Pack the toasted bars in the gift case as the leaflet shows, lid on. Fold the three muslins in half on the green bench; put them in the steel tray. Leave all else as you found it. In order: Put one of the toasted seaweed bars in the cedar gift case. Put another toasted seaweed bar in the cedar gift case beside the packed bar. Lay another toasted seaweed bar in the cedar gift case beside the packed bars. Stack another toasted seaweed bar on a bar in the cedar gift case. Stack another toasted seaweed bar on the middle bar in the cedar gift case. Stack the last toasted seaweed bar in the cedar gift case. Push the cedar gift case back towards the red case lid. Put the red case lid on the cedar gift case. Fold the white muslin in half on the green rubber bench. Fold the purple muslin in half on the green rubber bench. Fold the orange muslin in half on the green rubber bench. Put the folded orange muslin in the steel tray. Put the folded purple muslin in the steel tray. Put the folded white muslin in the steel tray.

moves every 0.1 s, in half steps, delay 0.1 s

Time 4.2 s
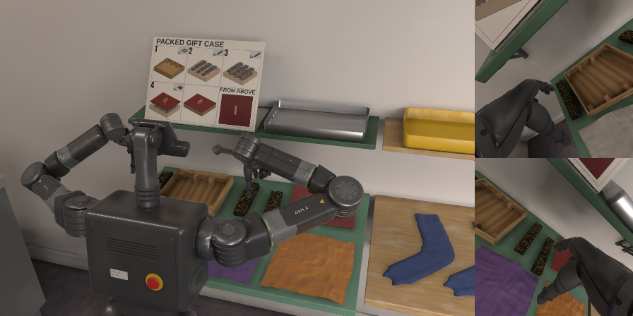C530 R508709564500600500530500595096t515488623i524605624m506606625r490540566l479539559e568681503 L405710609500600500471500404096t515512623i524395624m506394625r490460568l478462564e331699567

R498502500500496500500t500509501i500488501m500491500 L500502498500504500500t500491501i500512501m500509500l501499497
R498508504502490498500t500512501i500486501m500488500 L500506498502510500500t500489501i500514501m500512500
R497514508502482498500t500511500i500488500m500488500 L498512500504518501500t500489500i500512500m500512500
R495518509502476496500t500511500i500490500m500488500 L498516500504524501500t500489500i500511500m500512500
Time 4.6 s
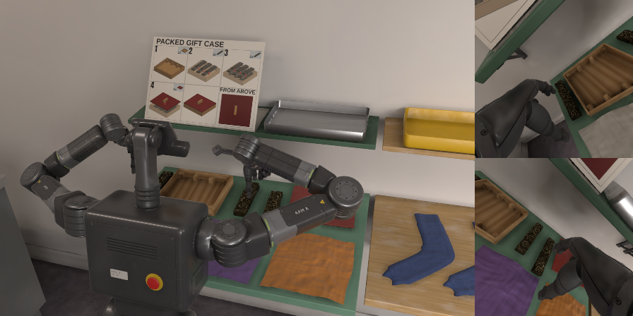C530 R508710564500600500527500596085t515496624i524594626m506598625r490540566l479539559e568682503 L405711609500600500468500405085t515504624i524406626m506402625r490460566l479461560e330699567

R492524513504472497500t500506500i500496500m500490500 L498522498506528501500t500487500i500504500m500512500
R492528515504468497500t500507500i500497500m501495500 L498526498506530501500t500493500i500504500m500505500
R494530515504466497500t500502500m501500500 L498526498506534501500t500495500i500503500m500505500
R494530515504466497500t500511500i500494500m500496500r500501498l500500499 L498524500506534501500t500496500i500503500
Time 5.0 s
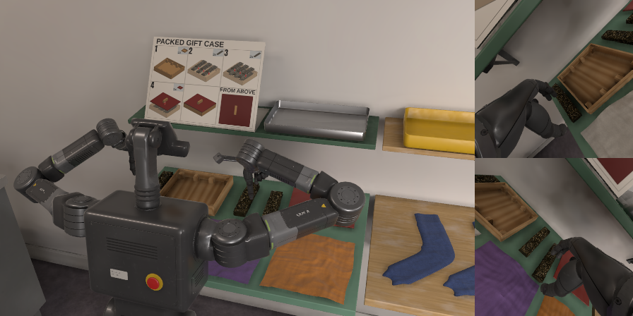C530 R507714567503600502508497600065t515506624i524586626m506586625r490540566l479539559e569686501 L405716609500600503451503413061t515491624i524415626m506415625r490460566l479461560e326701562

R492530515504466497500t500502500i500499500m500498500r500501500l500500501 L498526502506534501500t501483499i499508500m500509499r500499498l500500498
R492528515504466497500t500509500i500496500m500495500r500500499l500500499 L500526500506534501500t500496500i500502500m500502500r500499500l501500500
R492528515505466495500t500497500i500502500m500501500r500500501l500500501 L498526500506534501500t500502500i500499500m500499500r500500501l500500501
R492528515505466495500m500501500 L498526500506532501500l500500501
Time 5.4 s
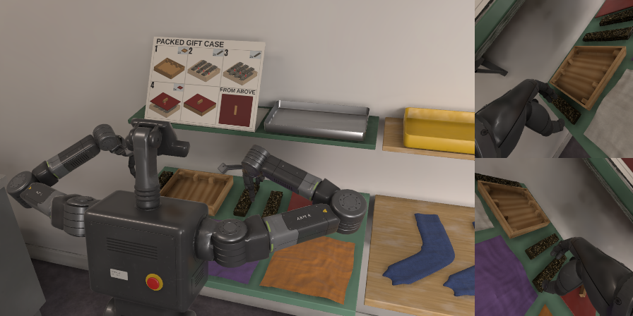C530 R505721571504600506484495599056t515512624i524582626m506584625r490540566l479539559e570691499 L405721610500600507431505427044t516480624i523421626m506421625r490460565l479461559e322702557

R492530517504466497500 L498526500506532503500i500498500
R494530517504466497500e503514494 L498526500506534503500
R494530515504466497500e503510494 L498526500506534501500
R494530515504466497500 L498526500506534501500
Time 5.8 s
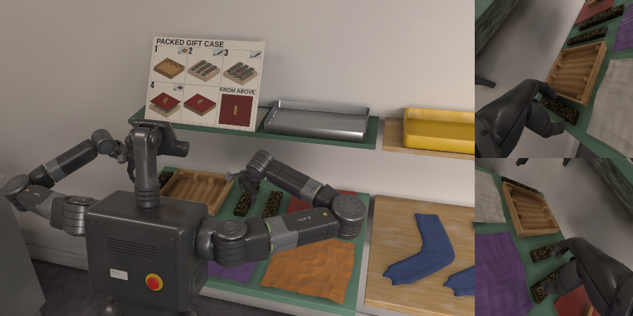C530 R504727575506599510461493592059t515510624i524584626m506584625r490540566l479539560e571694498 L404727610501599511417507445055t515488624i524418626m506418625r490460566l478461560e320703554

R492528515504466497500 L498526498506534501500
R492528517506466497500 L498526500506534501500
R493528521504466497500 L499526504506534501500
R495526528505466495500 L501524510506534503500
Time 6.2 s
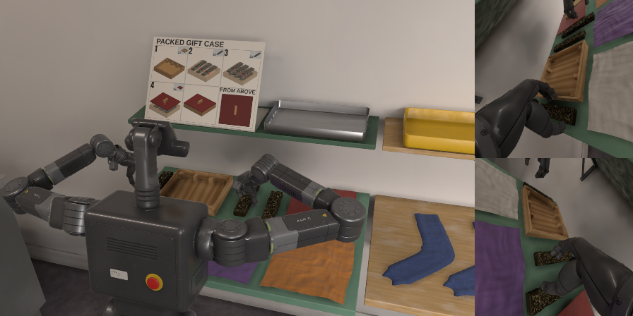C530 R502733579506599514440492580060t515510624i524584626m506584625r490540566l479539560e570697499 L404732611503599514406508467055t515488624i523418626m506418625r490460566l478461560e319705553

R495522542503466494500 L505522525505532505500
R495518554503466492500 L509518539507532505500
R498516562503466492500 L514516552507534505500
R498516564503466492500 L515514558507534505500e552518553
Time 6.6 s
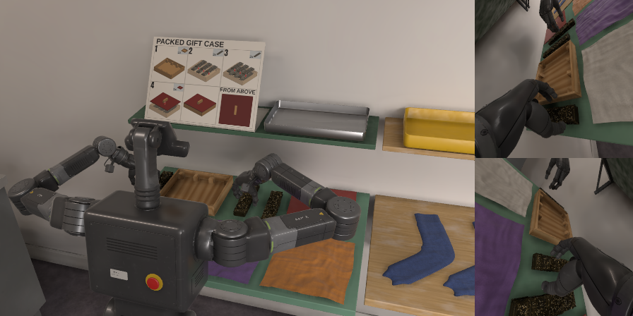C530 R501738587506598517423493563060t515510624i524584626m506584625r490540566l479539560e568700505 L405737616505598518401507489055t515488624i523418626m506418625r490460566l478461560e323709557

R500514566503466492500 L517512561507532505500
R498514566505466493500 L517510561507532505500
R498512560505468493500 L515512556507530507500
R499510552503474492500e463502550 L512510548507526505500
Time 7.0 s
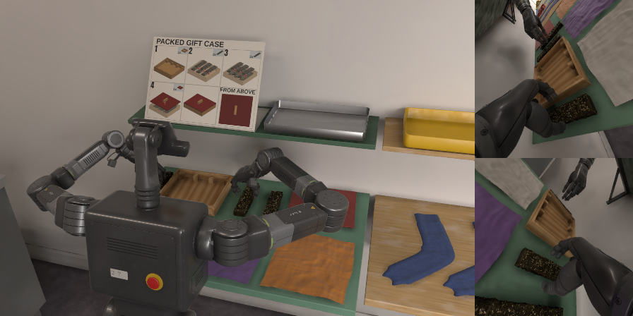C530 R501742601506598520410497543060t515510624i524584626m506584625r490540566l479539560e561702517 L408741628506598521401504513055t515488624i523418626m506418625r490460566l478461560e334712567

R501506538503480494500e471498539 L510506534505518505500
R499502524502488496500 L506502519504512502500
R499500508502494498500 L503498508
hold
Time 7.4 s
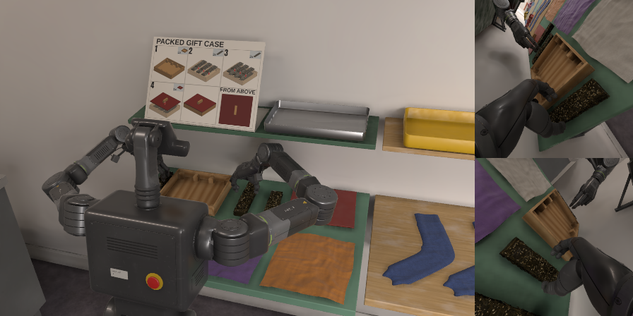C530 R501744610507597523404500529060t515510624i524584626m506584625r490540566l479539560e555703525 L410743636507597523404500527055t515488624i523418626m506418625r490460566l478461560e342713573

hold
R502498498 L502498496
hold
R500500498
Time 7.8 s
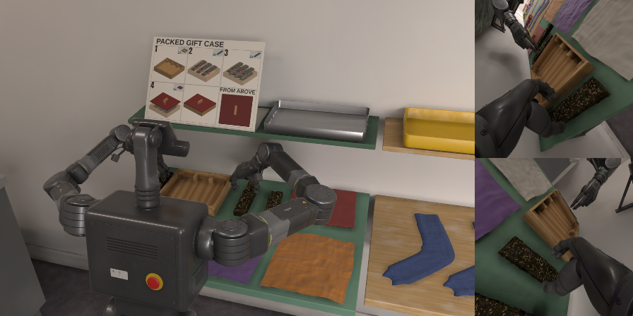C530 R501744610507597523404500529060t515510624i524584626m506584625r490540566l479539560e555703525 L410742637507597523404500528055t515488624i523418626m506418625r490460566l478461560e343713574

R500504498 L500498498
R500508498
R500510498
R499510496
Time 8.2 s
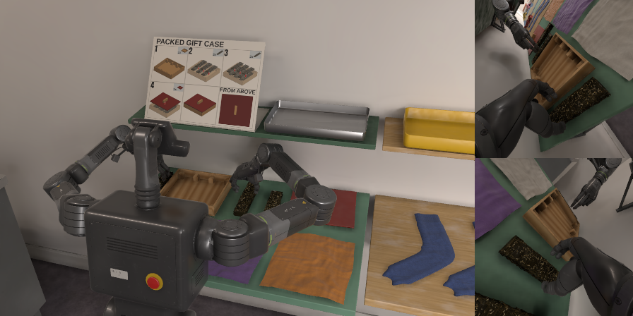C530 R501745610507597523404500529060t515510624i524584626m506584625r490540566l479539560e555703525 L410743637507597523404500527055t515488624i523418626m506418625r490460566l478461560e343713574

R499512496
R501512496
R501512496500498500500
R501510496
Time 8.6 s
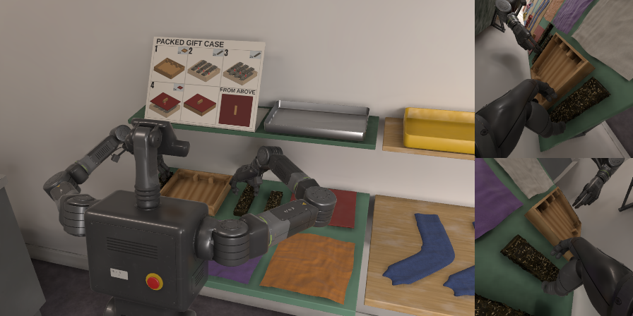C530 R501747610507597523404500529060t515510624i524584626m506584625r490540566l479539560e555705525 L410743637507597523404500527055t515488624i523418626m506418625r490460566l478461560e343713574

R500508498
R500508498
R499510496
R499510496
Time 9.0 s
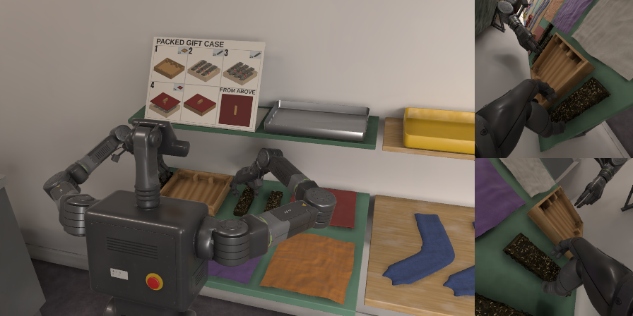C530 R501750610507597523404500528060t515510624i524584626m506584625r490540566l479539560e555706525 L410743637507597523404500527055t515488624i523418626m506418625r490460566l478461560e343713574

R500506498
hold
R500498498
hold
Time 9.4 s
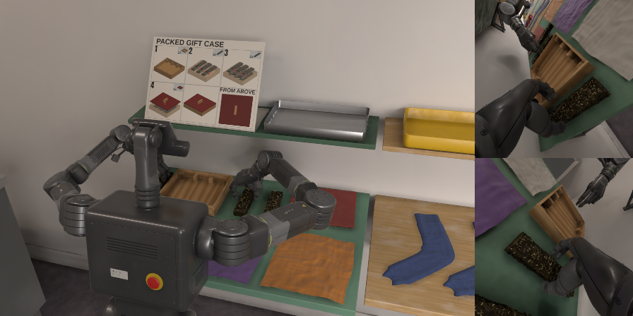C530 R500752609507597523404500528060t515510624i524584626m506584625r490540566l479539560e555707525 L410743637507597523404500527055t515488624i523418626m506418625r490460566l478461560e343713574

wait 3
R501496496
hold
R502496496
hold
hold
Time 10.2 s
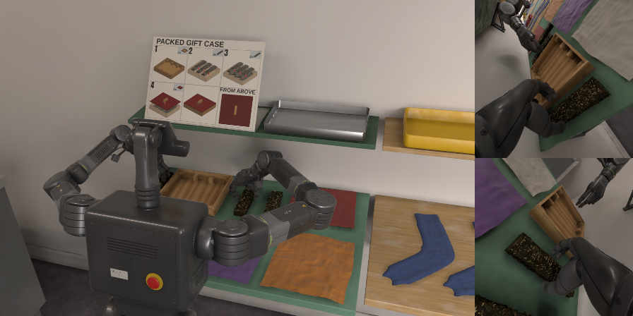C530 R500751609507597523404500528060t515510624i524584626m506584625r490540566l479539560e555707525 L410743637507597523404500527055t515488624i523418626m506418625r490460566l478461560e343713574

hold
Rt500505500i500496500m500495500
Ri500495500
Rt500505500m500495500
Rt500504500i500495500m500495500
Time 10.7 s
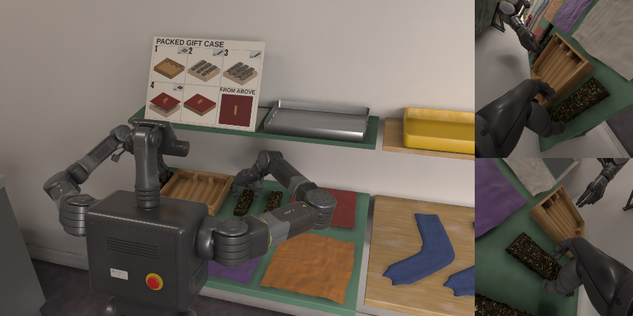C530 R501751609507597523404500528052t515513624i524580626m506580625r490540566l479539560e555707525 L410743637507597523404500527055t515488624i523418626m506418625r490460566l478461560e343713574

Rt500504500i500495500m500495500
Rt500504500i500494500m500495500
Rt500504500i500494500m500495500
Rt500504500i500494500m500495500
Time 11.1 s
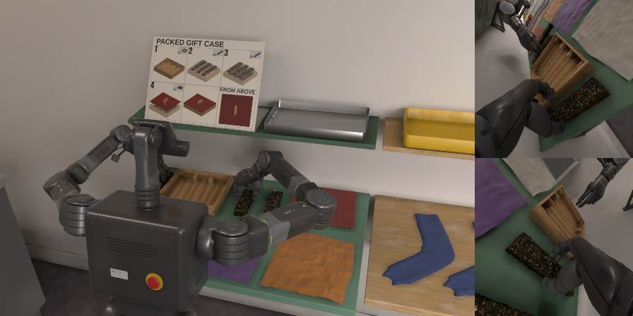C530 R501751609507597523404500528042t515518624i524574626m506574625r490540566l479539560e555707525 L410743637507597523404500527055t515488624i523418626m506418625r490460566l478461560e343713574

Rt500504500i500494500m500495500
Rt500501500i500498500m500499500
Rt500505499i499497499m500499499r500500499l500500499
Rt500509499i499497499m500498499r500500497l500500497
hold
Ri500495499m500496499r500500497
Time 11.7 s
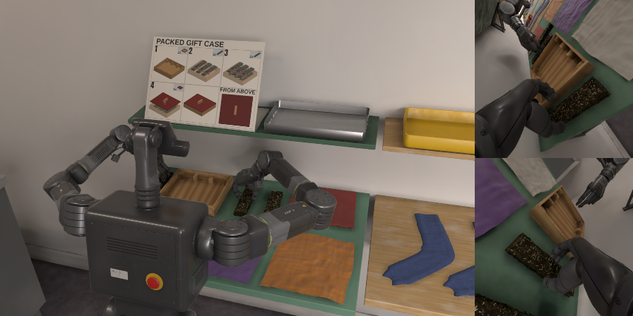C530 R501751609507597523404500528037t515519624i524571626m506571625r490540565l479539559e555707525 L410743637507597523404500527055t515488624i523418626m506418625r490460566l478461560e343713574

Rr500500497l501501498
Rt501507499l501501498
Rr500500497l501501498
Rr500500497l500500498
hold
R500496498r499501498l500500498
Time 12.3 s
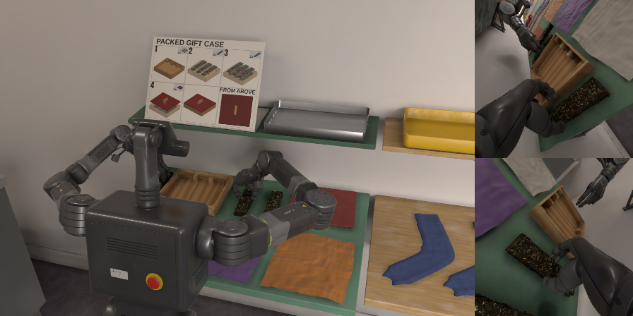C530 R501751609507597523404500528036t515520625i524570626m507571625r491540560l479540555e555707525 L410743637507597523404500527055t515488624i523418626m506418625r490460566l478461560e343713574

R498490498
R498482498
R496470498
R494458499r500501499l500501499
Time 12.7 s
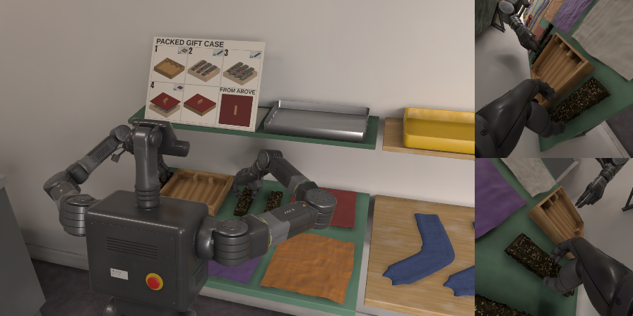C530 R500750609507597523404500528036t515520625i524570626m507571625r490541558l479540553e555706525 L410743637507597523404500527055t515488624i523418626m506418625r490460566l478461560e343713574

R484456502
R469462506
R453478508e478484528
R442488513e472486533
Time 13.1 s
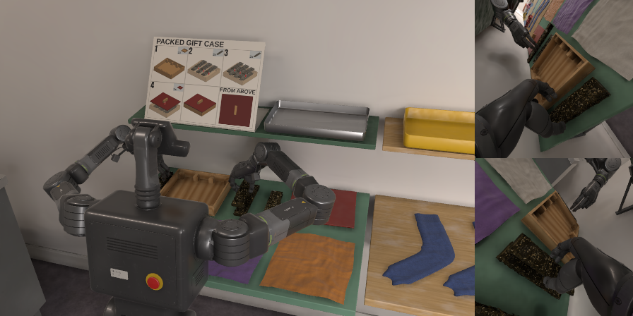C530 R497742610507597523404500528036t515520625i524570626m507571625r490542557l478541552e554703527 L410743637507597523404500527055t515488624i523418626m506418625r490460566l478461560e343713574

R436496512500502500500
R436498514
R438498512
R436496514
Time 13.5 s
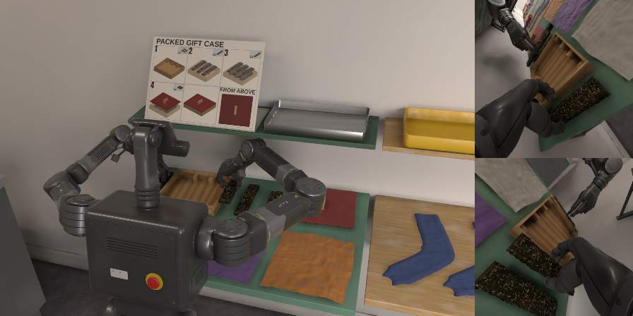C530 R485741613507597523404500529036t515520625i524570626m507571625r490542557l478541552e548701533 L410743637507597523404500527055t515488624i523418626m506418625r490460566l478461560e343713574

R436496512
R434498512500502500500
R436498512t502508498e456492531
R436498514e454490530
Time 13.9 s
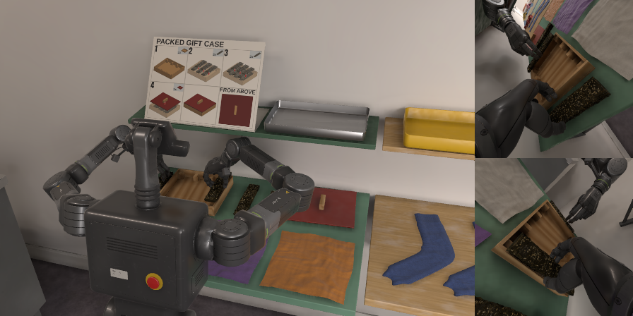C530 R472741616507597523404500529036t515520625i524570626m507571625r490542557l478541552e540701540 L410743637507597523404500527055t515488624i523418626m506418625r490460566l478461560e343713574

R438496514502502500500
R438498512
R442498511
R448502512
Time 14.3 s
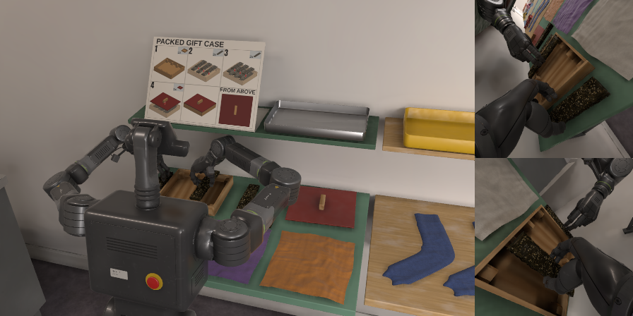C530 R459741619508597523405500530036t516520624i524570626m507571625r490542557l478541552e531699546 L410743637507597523404500527055t515488624i523418626m506418625r490460566l478461560e343713574

R461502509
R475502505
R488500500
hold
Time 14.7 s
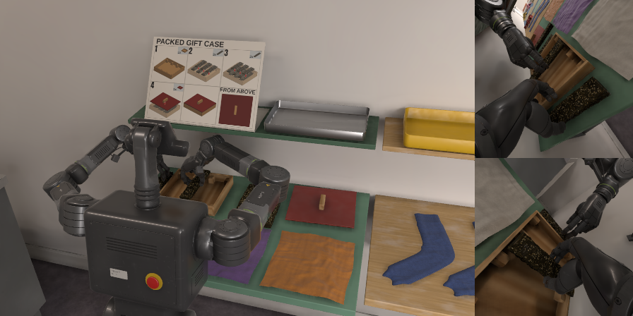C530 R450742622508597523405500530036t516520624i524570626m507571625r490542557l478541552e524699549 L410743637507597523404500527055t515488624i523418626m506418625r490460566l478461560e343713574

R500498498
Rt500508499
hold
hold
hold
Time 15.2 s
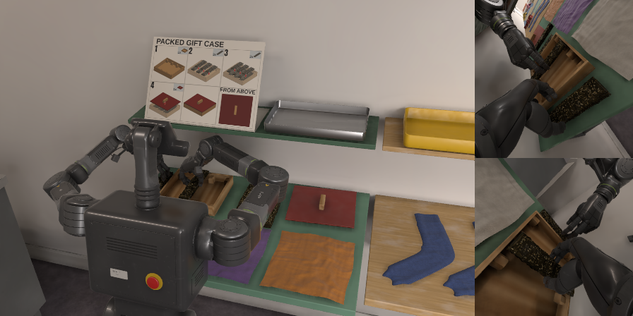C530 R450742622508597523405500530036t516520624i524570626m507571625r490542557l478541552e523700550 L410743637507597523404500527055t515488624i523418626m506418625r490460566l478461560e343713574

R502502496
R502506496
R502510496
R502510498
R502510498
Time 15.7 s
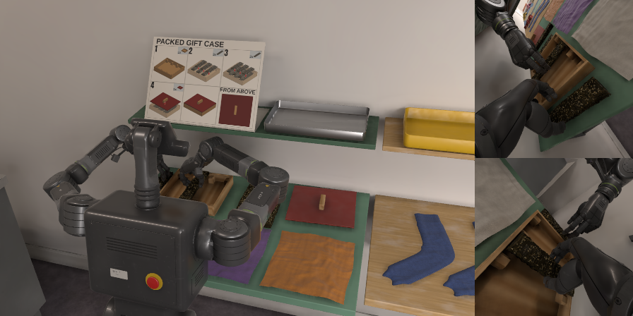C530 R450744622508597523405500530036t516520624i524570626m507571625r490542557l478541552e523700549 L410743637507597523404500527055t515488624i523418626m506418625r490460566l478461560e343713574

R502510498
R502510496
R502510496
R502510496
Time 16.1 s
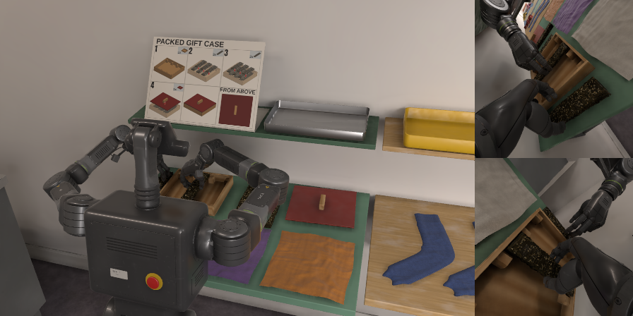C530 R450746622508597523405500530036t516520624i524570626m507571625r490542557l478541552e523702549 L410743637507597523404500527055t515488624i523418626m506418625r490460566l478461560e343713574

R500510498
R500510498
R500510498
R502510498e498502500
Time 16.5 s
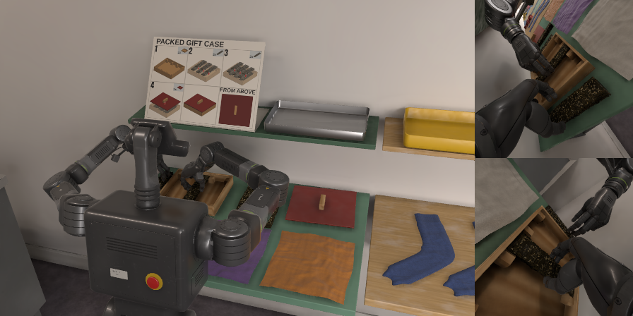C530 R450749622508597523405500530036t516520624i524570626m507571625r490542557l478541552e523703549 L410743637507597523404500527055t515488624i523418626m506418625r490460566l478461560e343713574

R502510498e498500500
R500508498
R501508496
R501508496
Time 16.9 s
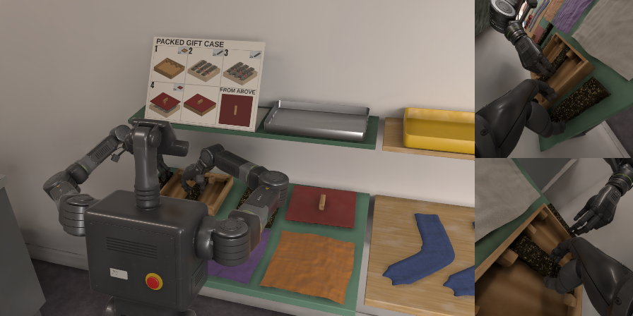C530 R450751622508597523405500530036t516520624i524570626m507571625r490542557l478541552e523704549 L410743637507597523404500527055t515488624i523418626m506418625r490460566l478461560e343713574

R502498498
hold
hold
R501498496
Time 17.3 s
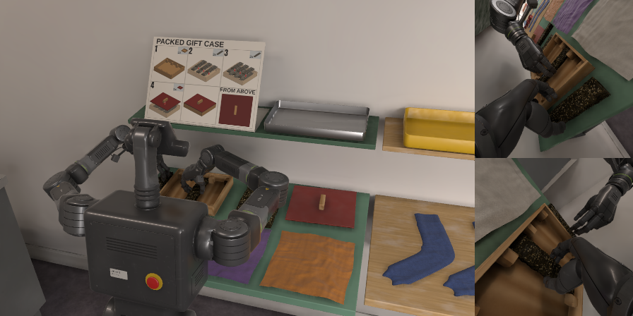C530 R450751622507597523405500530036t516520624i524570625m507571625r490542557l478541552e523704549 L410743637507597523404500527055t515488624i523418626m506418625r490460566l478461560e343713574

hold
hold
Rt500505500i500497500m500498500
Rt500502500i500499500m500499500
Rt500499500i500501500m500501500
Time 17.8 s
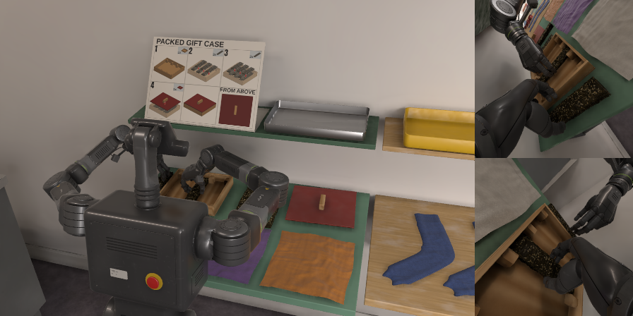C530 R450751622507597523405500530036t515519624i524570626m507571625r490542557l478541552e523704549 L410743637507597523404500527055t515488624i523418626m506418625r490460566l478461560e343713574

Rt500499500i500502500m500502500
Rt500499500i500503500m500502500
Rt500498500i500503500m500503500
Rt500496500i500508500m500506500r500499502l500499501
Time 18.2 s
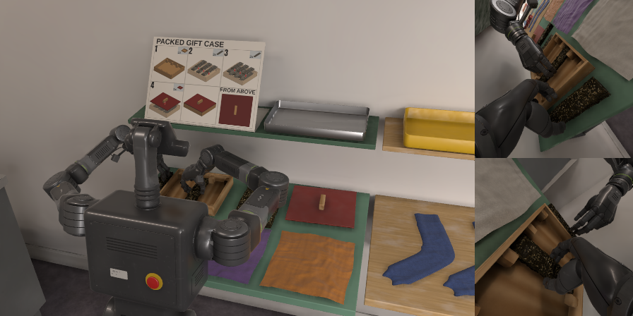C530 R450751622507597523405500530040t515517625i524572625m507573625r490542557l478541552e523704549 L410743637507597523404500527055t515488624i523418626m506418625r490460566l478461560e343713574

Ri500508500r500499504l500500503
Rt500499500i500508500l500500504
Rt500501500i500505500l500499503
Rr500500502l500499502
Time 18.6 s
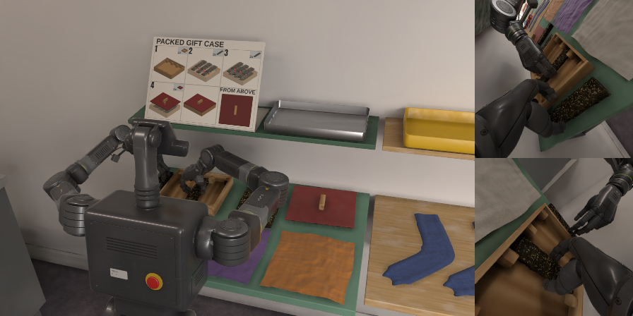C530 R450751622508597523405500530050t515514624i524580625m507578625r490541561l478541555e523704549 L410743637507597523404500527055t515488624i523418626m506418625r490460566l478461560e343713574

Rr500500502l500500502
Rr500500502l501500502
Ri500499500r500500502
Rr500500502
Rr500500502l500499501
R502494498i500498500 L501500496
R502490498 L499502496
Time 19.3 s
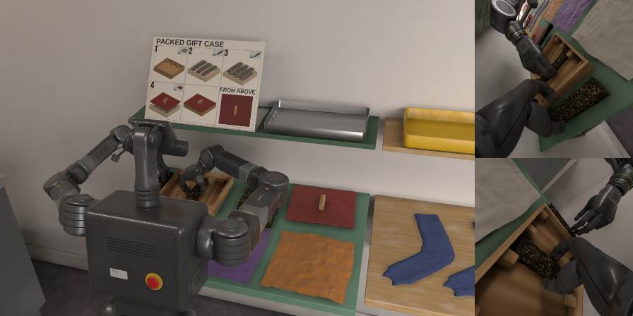C530 R450751622507597523405500530049t515515624i524581625m507578625r490541565l478540558e523704549 L410743637507597523404500527055t515488624i523418626m506418625r490460566l478461560e343713574

R502486498i500498500l501500501 L497506496
R501486496 L497508496
R501484496 L499508494
R502484498 L499508496
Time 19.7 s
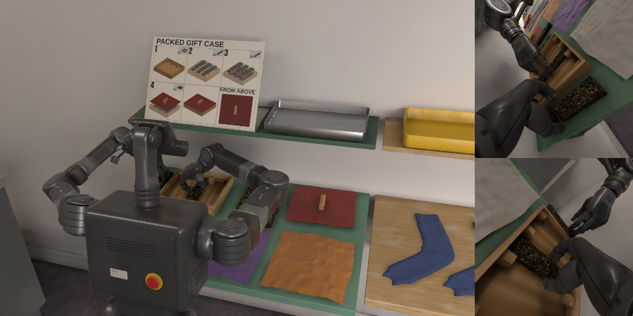C530 R450750622508597523405500530048t515515624i524578625m507578625r490541566l479539559e523703549 L409745636507597523404500527055t515488624i523418626m506418625r490460566l478461560e342713573

R502484498 L499508496
R502486498 L500510498
R500486498 L500510498
R500486498 L500510498
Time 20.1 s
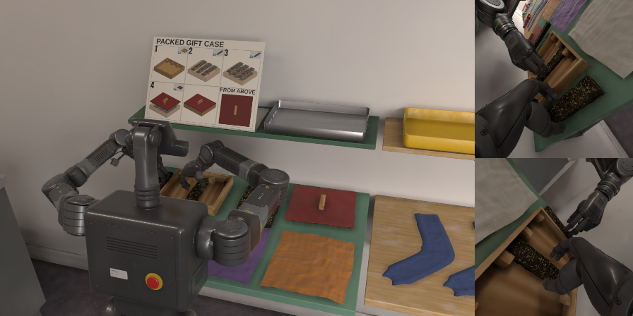C530 R450747622508597523405500530048t515515624i524578625m507578625r490541566l479539559e523702549 L409747636507597523404500527055t515488624i523418626m506418625r490460566l478461560e342714572

R501486496 L500510498
R501484496 L502508498
R502484498 L502510496m501500500
R502486498 L502510496
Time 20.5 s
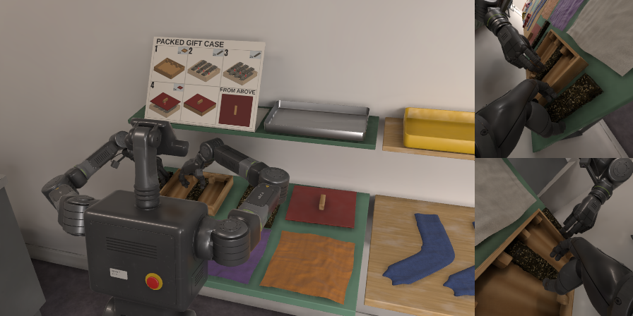C530 R450744622508597523405500530048t515515624i524578625m507578625r490541566l479539559e524701549 L409749636507597523404500527054t515488624i523418626m506419625r490460566l478461560e342715572

R502500498 L502494498
Lm501497501
L504490499m500497501
Lm500497501
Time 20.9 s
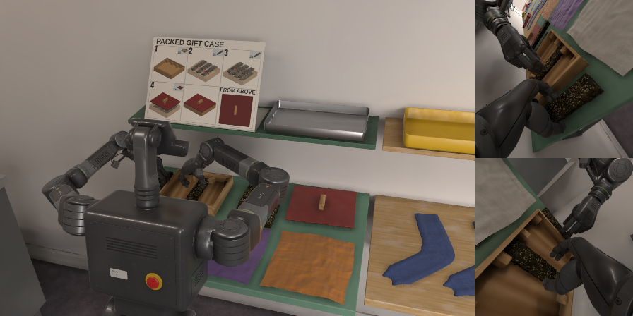C530 R450744622508597523405500530048t515515624i524578625m507578625r490541566l479539559e524701549 L409749636507597523404500527054t515488624i523418626m507420625r490460566l478461560e342715572

hold
Lm500496500
L502498496
L501500496
L498500498
L496502498m500497500
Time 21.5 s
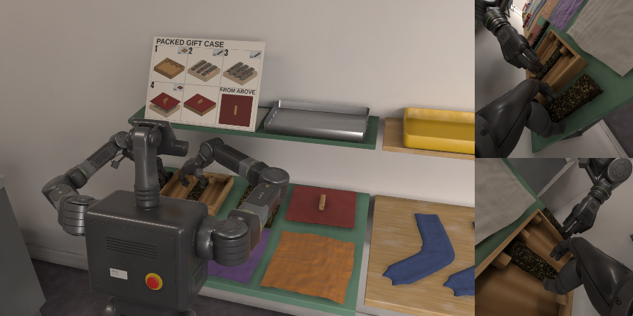C530 R450744622508597523405500530048t515515624i524578625m507578625r490541566l479539559e524701549 L409749636507597523404500527055t515488624i523418626m506418625r490460566l478461560e342716572

L496504499
L496506499
L496504499m500502500
L496502499
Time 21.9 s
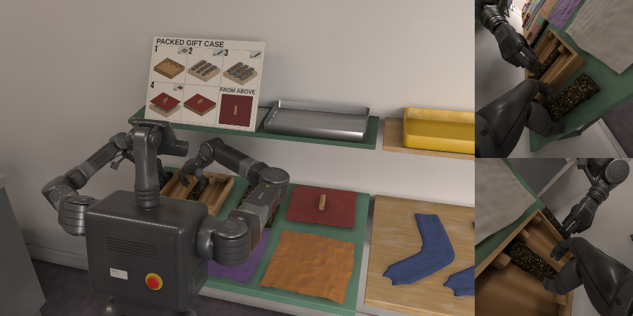C530 R450744622508597523405500530048t515515624i524578625m507578625r490541566l479539559e524701549 L408751636507597523404500527056t515488624i523418626m506416625r490460566l478461560e341716572

L496502499
hold
hold
hold
hold
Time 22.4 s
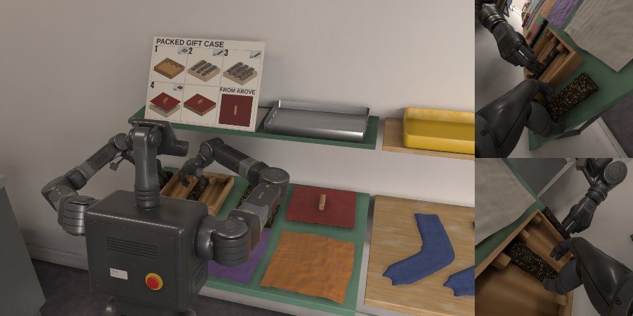C530 R450744622508597523405500530048t515515624i524578625m507578625r490541566l479539559e524701549 L407751636507597523404500527055t515488624i523418626m506418626r490460566l478461560e341716571

L502496496
L502494496
hold
L501496496
hold
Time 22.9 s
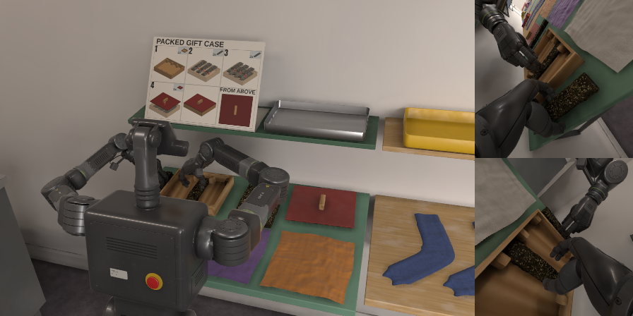C530 R450744622508597523405500530048t515515624i524578625m507578625r490541566l479539559e523701549 L408751636507597523404500527055t515488624i523418626m506418626r490460566l478461560e341716571

hold
R502496496m500501500 Lm500501500
R507490495t500496500i500504500m500505500 Lt500495500i500505500m500505500
R513482490500498502500
R530482484t500496500i500504500 Li500505500m500505500
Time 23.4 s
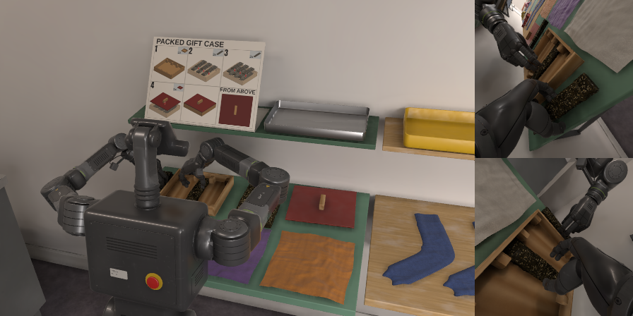C530 R451744621508597523405500530050t515515625i524579625m507580625r490541566l479539559e524701549 L407751636507597523404500527053t515487624i523419626m506419626r490460566l478461560e341716571

R551488476 Lt500496500i500506500m500506500
R568494470 Lt500496500m500506500
R579496466500498500500 Li500506500m500506500
R583498464e566502458 Lt499496500i500506500m500506500
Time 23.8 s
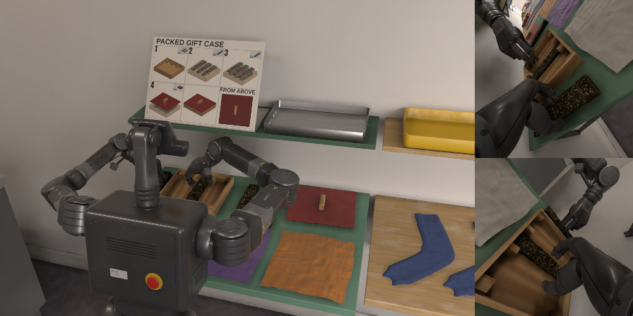C530 R459742618507597523404499530057t515511624i524583625m507583625r490541566l479539559e532701545 L408751636507597523404500527041t516482624i523426626m506426626r490460566l478461560e341716571

R583500464500498500500 Lt499501500i500503500m500500499
R583498466 Lt500495499i500502499m500502499r500500499
R581498466 Lt501491499i500502499m500503499r500500497l501500497
R583498466500498500500 Lm500504499
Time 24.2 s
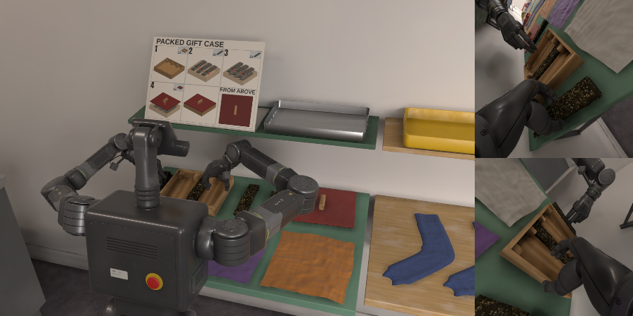C530 R475742611506597524404499528057t515511624i524583625m507583625r490541566l479539559e545702536 L408751636507597523404500527039t515482625i524429626m506428625r490460566l478461560e341716571

R583500464e549502450 Li500504499m500505499r500500497
R583500466e545498449 Lr500500497l501500497
R583498466
R581498466500498500500 Lr500500497
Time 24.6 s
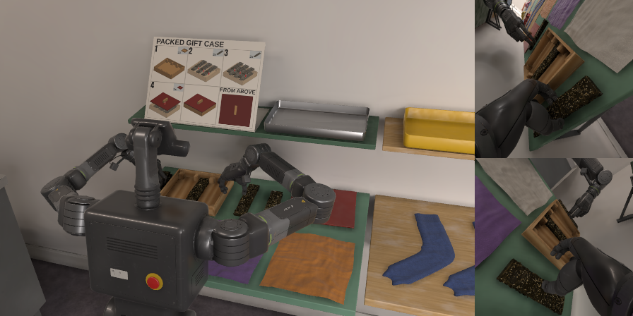C530 R492742604506597524404499528057t515511624i524583625m507583625r490541566l479539559e556702525 L407751636507597523404500527036t515480625i524429625m507429625r490460562l479461556e341716571

R581500466 Lr500499497l500499498
R581502466
R579506468498498500500
R574510473 Lr500499499l500499499
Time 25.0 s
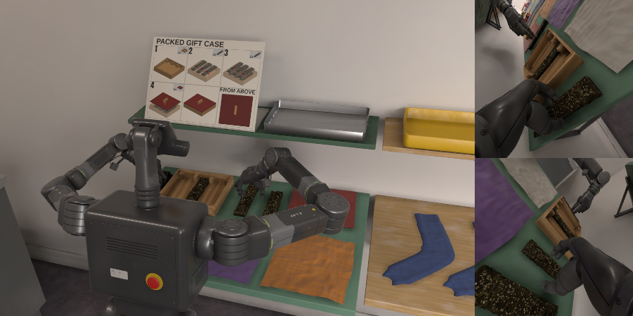C530 R508742598506597524404499527057t515511624i524583625m507583625r490541566l479539559e563703514 L408751636507597523404500527036t516480625i524429625m507429625r490460559l479460554e341716571

R565516478e516500466
R548514484
R532510490 Li499503500r500499499l500500499
R515504494
